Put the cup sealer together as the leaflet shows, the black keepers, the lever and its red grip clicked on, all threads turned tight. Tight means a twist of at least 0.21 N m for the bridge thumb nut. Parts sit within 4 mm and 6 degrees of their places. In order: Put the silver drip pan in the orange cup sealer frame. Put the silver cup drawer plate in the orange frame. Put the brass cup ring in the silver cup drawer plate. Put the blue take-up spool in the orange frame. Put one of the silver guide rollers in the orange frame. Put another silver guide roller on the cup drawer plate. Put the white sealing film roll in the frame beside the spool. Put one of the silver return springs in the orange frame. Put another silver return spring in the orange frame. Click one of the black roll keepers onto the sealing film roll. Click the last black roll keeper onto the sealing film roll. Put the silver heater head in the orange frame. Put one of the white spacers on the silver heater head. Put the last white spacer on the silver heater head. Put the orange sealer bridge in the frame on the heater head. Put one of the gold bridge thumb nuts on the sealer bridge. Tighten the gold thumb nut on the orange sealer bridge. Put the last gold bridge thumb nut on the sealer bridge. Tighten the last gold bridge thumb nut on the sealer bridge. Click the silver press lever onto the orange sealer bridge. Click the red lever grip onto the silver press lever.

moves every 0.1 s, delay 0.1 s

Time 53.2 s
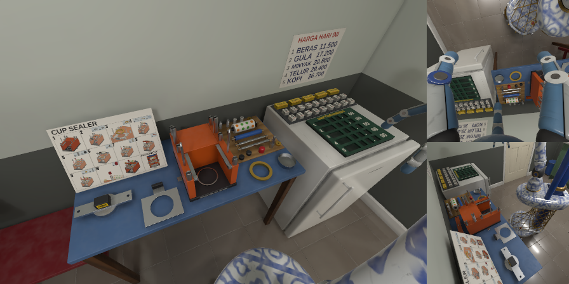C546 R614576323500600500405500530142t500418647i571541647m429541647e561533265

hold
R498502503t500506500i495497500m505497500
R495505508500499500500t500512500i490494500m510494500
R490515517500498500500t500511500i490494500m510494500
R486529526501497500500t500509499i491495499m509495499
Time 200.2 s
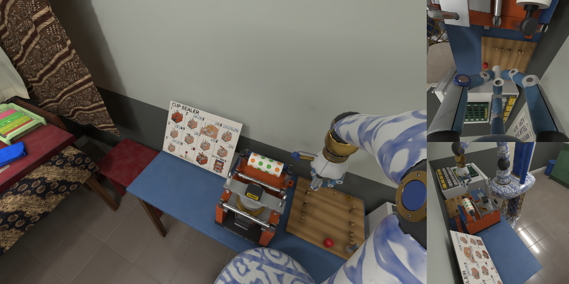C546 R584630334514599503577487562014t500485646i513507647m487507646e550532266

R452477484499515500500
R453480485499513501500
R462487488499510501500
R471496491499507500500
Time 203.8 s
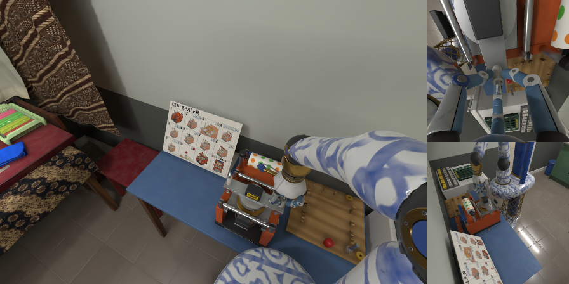C546 R558643325510599500591490540018t500483646i515508647m486508647e546531259

R504453516499500501500t500494500i506504499m494504500
R508458529
R511465539500500501500
R513472546500500502500i501501500
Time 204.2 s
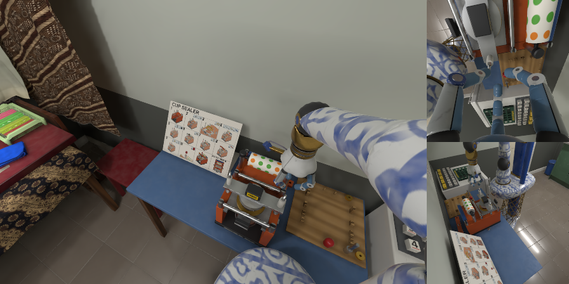C546 R559622332509600500591491540031t500476646i520511646m480512646e546531256

R514476549m499500500
R515482552500500501500
R515486553500500502500
R516493553
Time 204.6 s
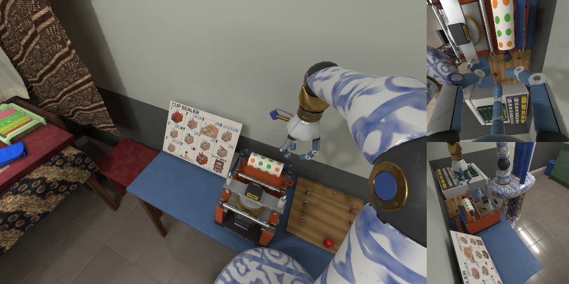C546 R564612350507600500591493540033t500476646i521512646m479512647e548534274

R516502553501500501500
R514515551501500501500
R513528546501500502500
R511540537
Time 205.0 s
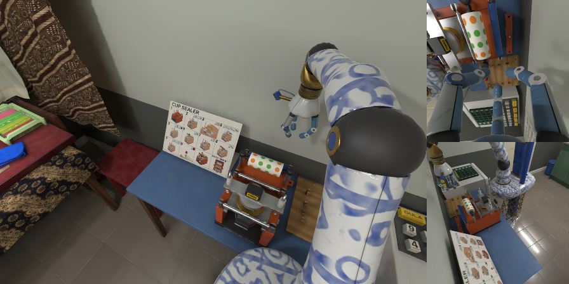C546 R570610372505600499592496540033t500476646i521512646m479512647e551545296

R509548528502500501500
R506552520502500502500
R505555514
R504556510501500501500
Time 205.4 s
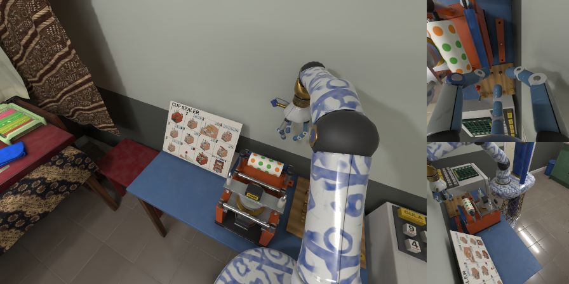C546 R575630388502600499592499540033t500476646i521512646m479512647e555557310

R502556507
R501557505
R500558503
R500558502
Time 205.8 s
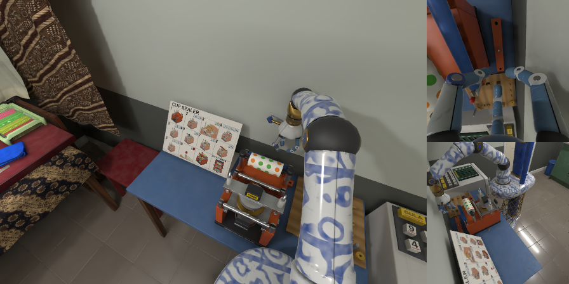C546 R576655392501600499592500540033t500476646i521512646m479512647e557566317

R500557501
R500555500
R500553499
R500543499
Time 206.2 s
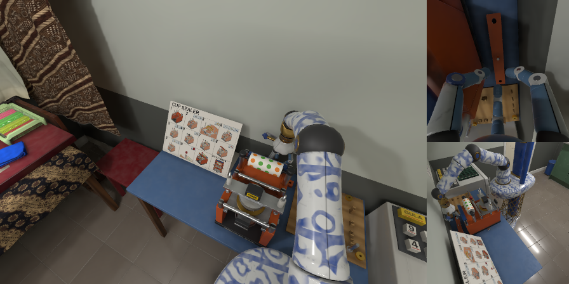C546 R576679392500600499592500540033t500476646i521512646m479512647e558577324

R500531499
R500517500
hold
R500500500
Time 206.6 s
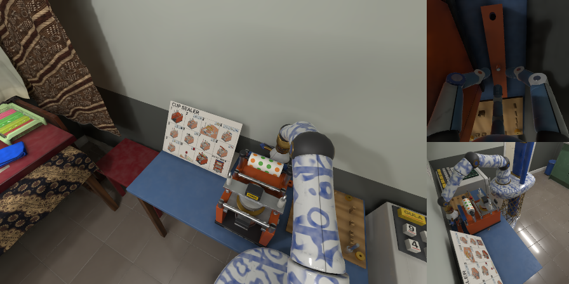C546 R576693392500600500592500540033t500476646i521512646m479512647e559585327

hold
hold
R499501500t500502500i498499500m502499500
R499502500t500505500i496498500m504498500
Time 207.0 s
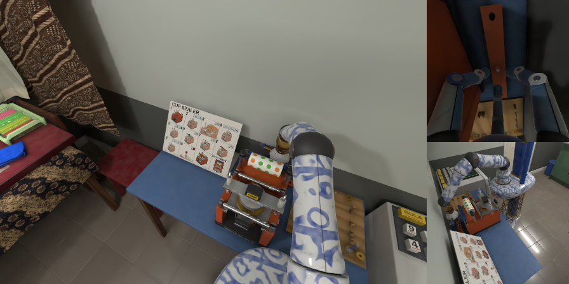C546 R576693392501600500592499540033t500476646i521512646m479512647e559585327

R499503500m504498500
R500505500t500505500i496498500m504498500
R500510500t500504500i496498500m504498500
R500515500t500504500i496498500m504497500
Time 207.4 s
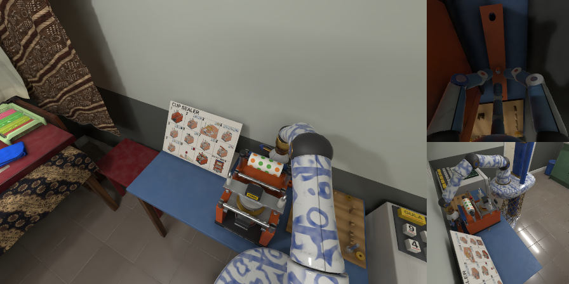C546 R576695392501600500592499540022t500482646i517510646m483510647e559586328

R500516500t500505500i496498500m504497500
R500514500t500504500i496497500m505497500
R500508499t500505500i496497500m505498500
R500502500t500505500i496497500m505498500
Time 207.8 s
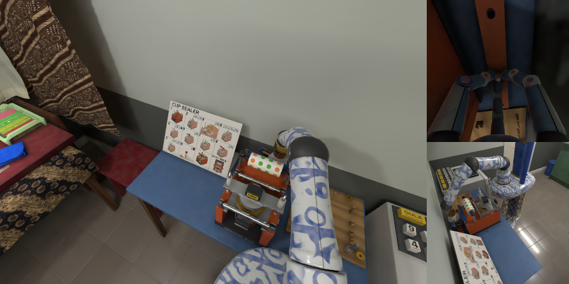C546 R576702392500600500592500540011t500487646i512507647m488506647e560590329

Rt500505500i496498500m505498500
Rt500501499i499499499m501499499
Rt500510494i487493492m513493492
Rt500519488i477486482m523486482
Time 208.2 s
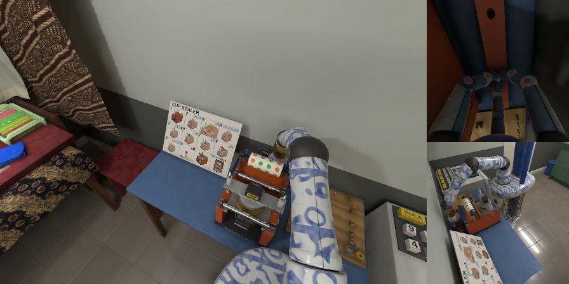C546 R576702392501600500592499540007t500489647i511506647m491505647e560590329

Rt500525484i470483475m530483475
Rt500524484i471483476
Rt500523485m528484476
Ri472482476
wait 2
R500485500
R500469500
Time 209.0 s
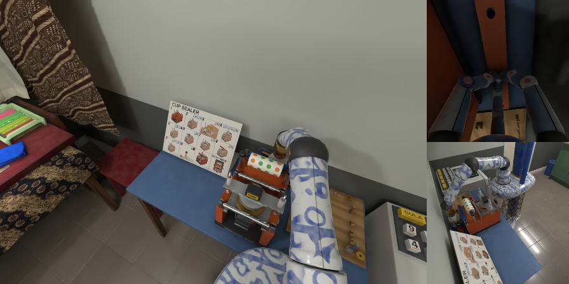C546 R576702392500600500592500540003t500491646i509506646m492504646e560591329

R500457500
R500451500
R500448500
R499447499
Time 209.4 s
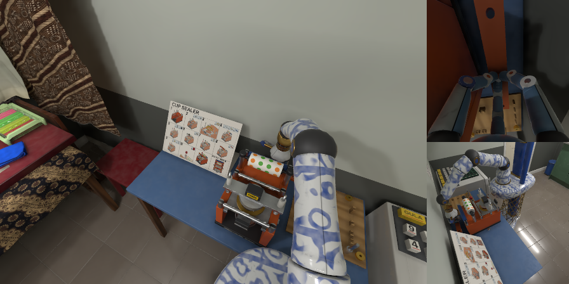C546 R576686392501600501592499540003t500491646i509506646m492504646e559580325

R498446499
R497446498
R496447498
R494447497
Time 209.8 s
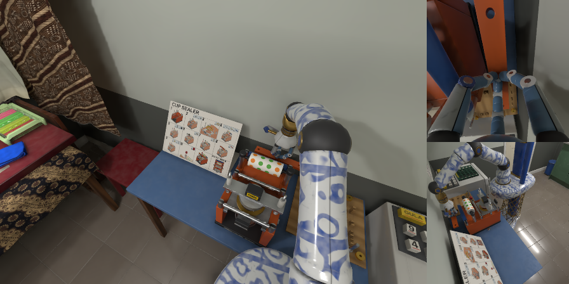C546 R575663392501600501592499540003t500491646i509506646m492504646e557568319

R492448495
R489448493
R485449490499499501500
R481453487499498500500
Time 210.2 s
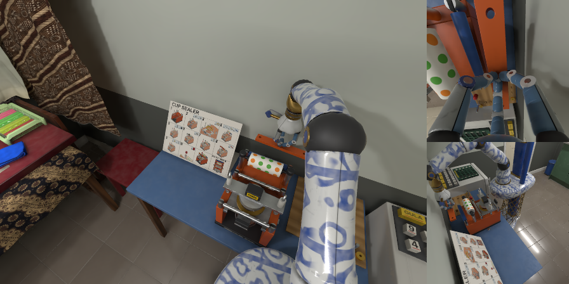C546 R572640389501600501592499540003t500491646i509506646m492504646e554558312

R476458481500498500500
R470464475500498500500
R468473469
R466482465499499500500
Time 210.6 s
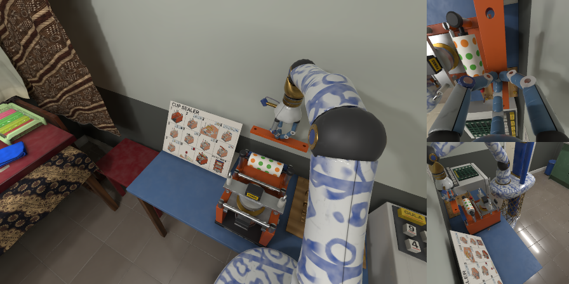C546 R561622381501600501590499543003t500491646i509506646m492504646e549548301

R467490461499498501500
R468496457499498501500i473481476m528485476
R471500455
R474503454499499500500
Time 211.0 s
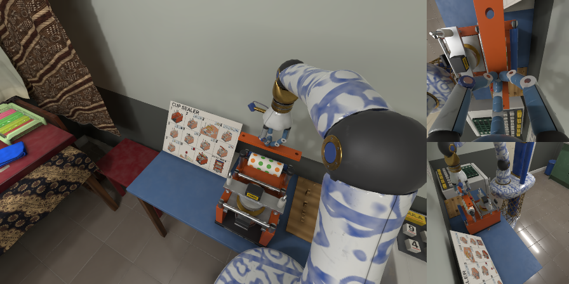C546 R547617365500600501589499545003t500491646i509506646m492504646e544538284

R478504453
R482505453
R488505460
R493507470i470485476m525482478
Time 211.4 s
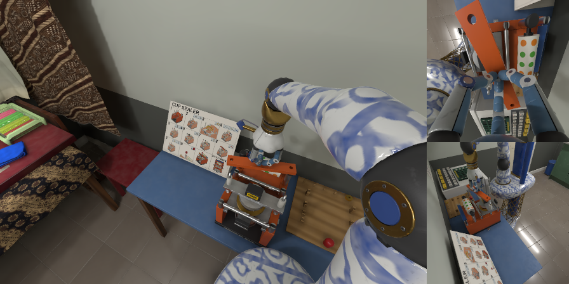C546 R538619344501600501589499546003t500491646i511503646m494506645e544532266

R496511484
R498513495i469487476m523481479
R500509500
hold
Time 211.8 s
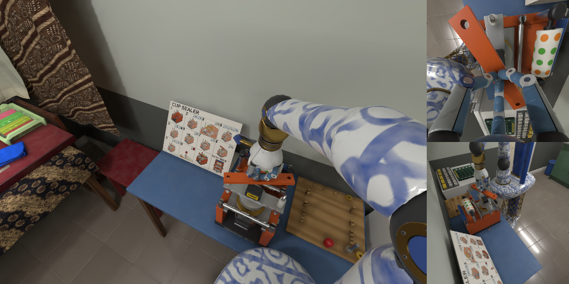C546 R536624336501600501589499546003t500491646i512502646m495506645e544531261

R500499499t501523485i468488476
hold
Rt501523485m523480479
hold
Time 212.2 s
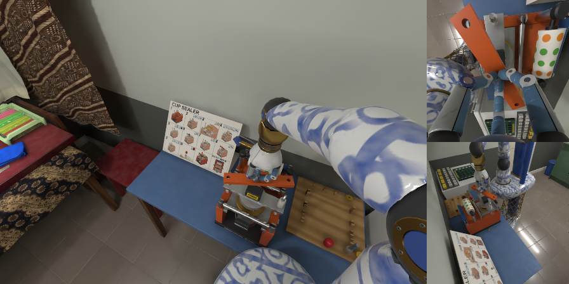C546 R536625336501600500589499546003t500491646i511503646m495506645e544531261

hold
R500499500500502500500
R501500500501505500500t501523485i468488476m523479478
R501500500501506501500
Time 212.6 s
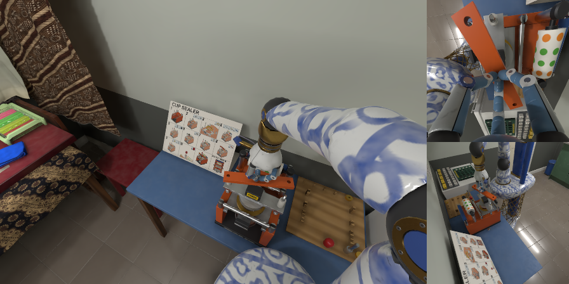C546 R536625336501600500589499545003t500491646i511503646m494506645e544531261

R500500499501506501500t501523485
R500500499501506500500t501523485
R500500500501506500500t501523485
R500500500501506501500t501523485m525481477
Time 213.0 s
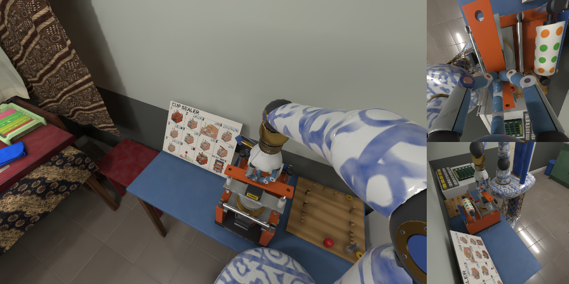C546 R536626336500600501593500537003t500491646i510505646m493505646e544531260

R500500499501506501500t501523485
R500500499501505500500t501523485m526482477
R500500499500505500500t501523485i472483477
R501500499500506501500i477478477m529493478
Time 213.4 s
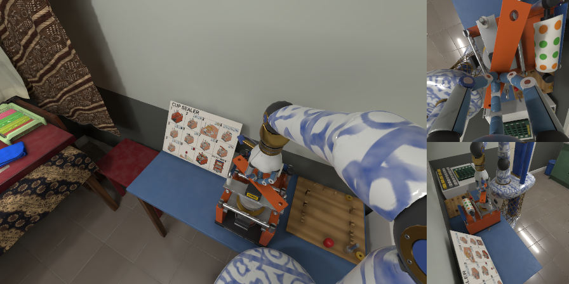C546 R536626336499600503596500529003t500491646i506508645m490500646e544531260

R501501499501506501500t500515490i490483488m527500484
R500502500501506501500t500511492i496485493
R500501500501506501500t500490506i519498512m499516507
R500501500501506500500t500493506i516496511m502514506
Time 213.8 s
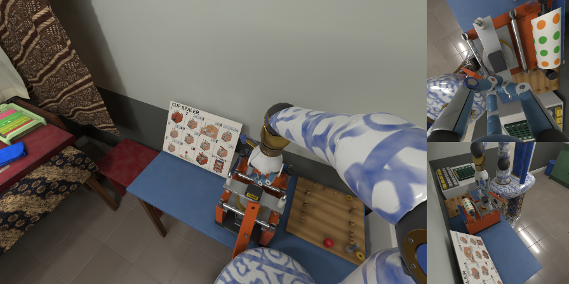C546 R536627336498600504598501520004t500502640i487506635m495488640e544531259

R500501499500506500500t500500503i511493507m510510500
R500501499500504501500t500500502i512495507m512509499
Rt500497502i514497507m508510500
Ri514496507
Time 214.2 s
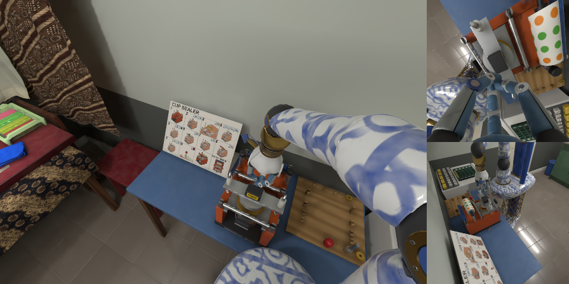C546 R536627336498600505599502511001t500500645i490506640m488492646e544531259

hold
Rt500498501i512495505m510508499
Rt500499500i511495504
Ri510495504
Rm510507498
Ri510495504m511507498
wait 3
Rt500499500
hold
hold
Ri509496503
Rm512506497
Rt500499500
Rm512506498
B494500500
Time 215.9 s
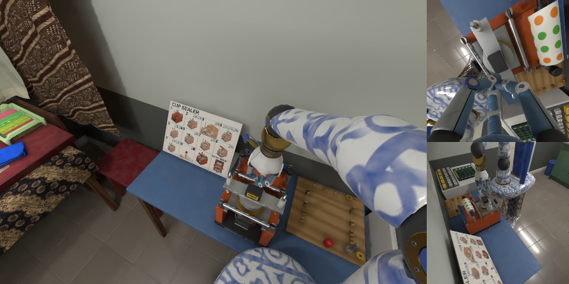C546 R536627336497600505599502511001t500498645i491506640m489492646e544531259

Rt500498501 B482500500
B469500500
Ri509497504 B457500500
B448500500
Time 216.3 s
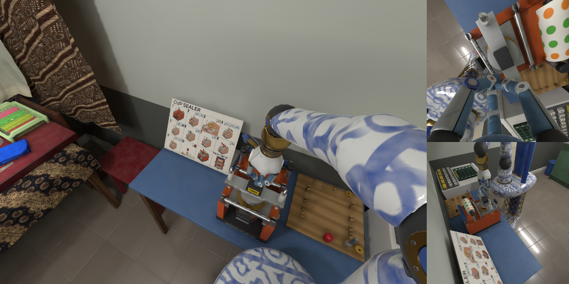C546 R536627335497600505599502511002t500498645i492506640m489492647e544531258

Rm511507497 B442500500
B441500500
B444500500
Rm511507498 B451500500
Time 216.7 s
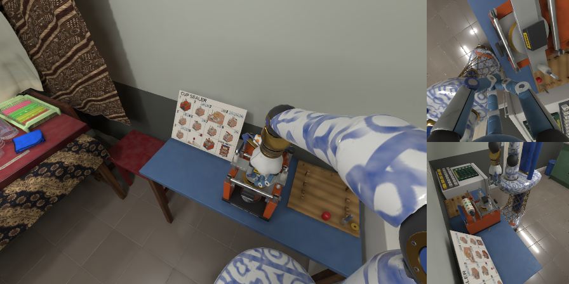C546 R536627336497600505599502511002t500498645i492506640m489492646e545531259

B461500499
B473500500
Rt500498501i509498504 B487500500
hold
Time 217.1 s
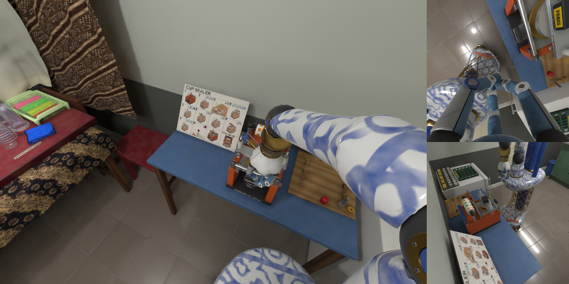C545 R536627336498600505599502511002t500498645i492506640m489492646e545531259

hold
Rt500497501
hold
hold
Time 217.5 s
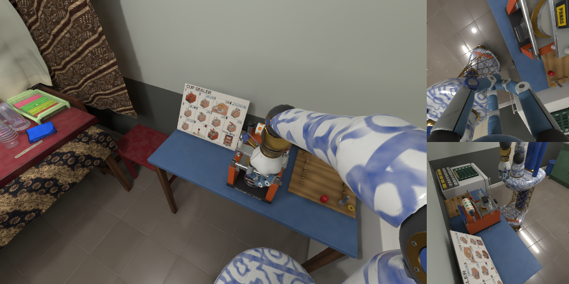C546 R536627336497600505599502511002t500498645i492506640m489492646e545531259

Rt500497501
hold
hold
R500501500i508499504
R500505500t500497501e500505500
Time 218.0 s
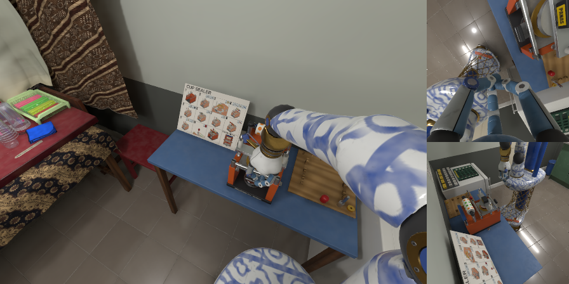C546 R536627336497600505599502511002t500498644i492506640m489492646e544531259

R500510500e500511500
R500515500e500517499
R500520500t500496501e500520500
R500525500e500521502
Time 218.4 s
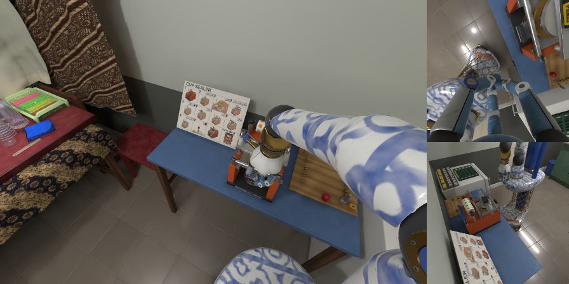C546 R536628336497600505599502511002t500498644i492506640m489492646e544531259

R500525500m510507498e500521502
R500522500e500521501
R500520500i508500504e500520500
R500520500e500520500
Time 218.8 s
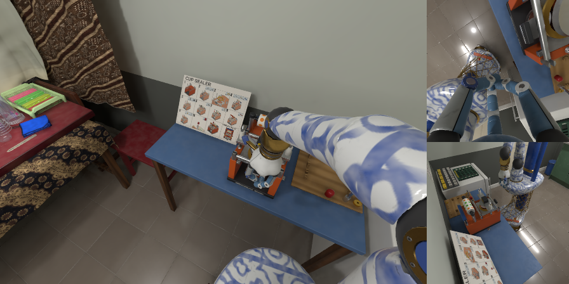C546 R536629336497600505599502511002t500497644i492506640m489492646e544530259

R500520500e500520500
R500520500e500520500
R500520500e500520500
R501519500t500496502e500520499
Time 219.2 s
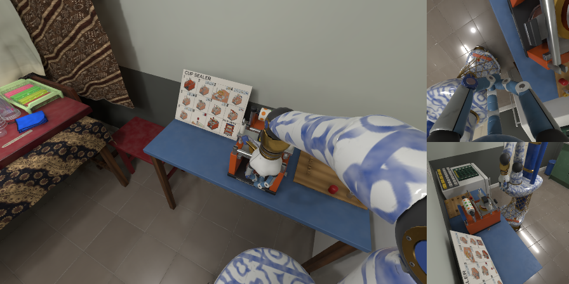C546 R536629336497600505599502511002t500497644i492506640m489492646e544530260

R501519500e500520499
R500520500i508500504e500520500
R500520500e500520500
R500520500i508501504e500520500
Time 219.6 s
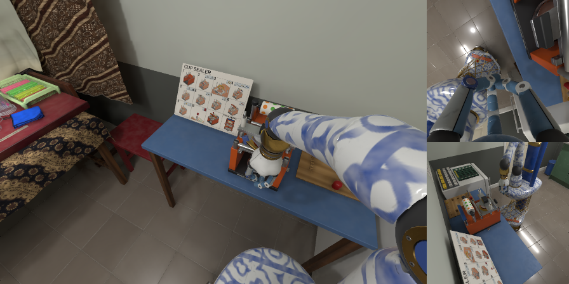C546 R536629336497600505599502511002t500497644i492506640m489492646e544530259

R500519500e500520499
R500519500t500495502e500520499
R500519500e500520499
R500518500e500520499
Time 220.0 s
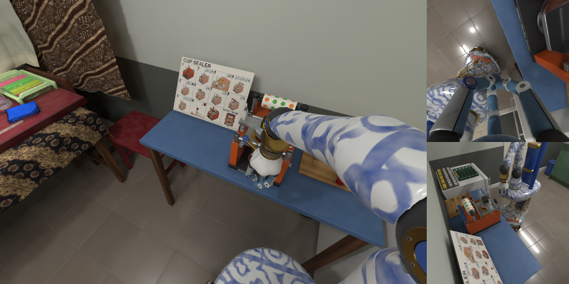C546 R536629336497600505599502511002t500497644i493507641m489492646e544530259

R500513500e500519497
R500507500i507501503e500512497
Rm509508499
hold
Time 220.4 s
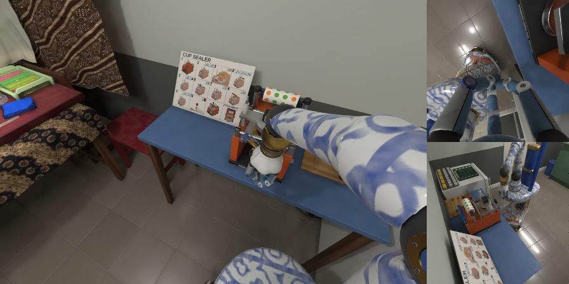C546 R536627336497600505599502511002t500497644i493507640m489492646e544531259

hold
Rt500495502
hold
R493505499500497500500t500491503i508504505m506507500
R478514497500490499500t500474506i522513508m491515503
